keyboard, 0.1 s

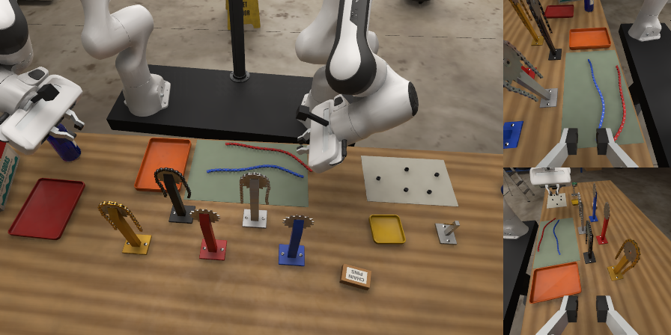R -422 571 522, 79 57 -23, -28 0 -96, 20. L 121 669 551, -74 66 10, 15 1 99, 20. Camera 857, -1 81 58, 100 2 0

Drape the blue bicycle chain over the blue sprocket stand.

L> d8 f22 w5 e1 l1
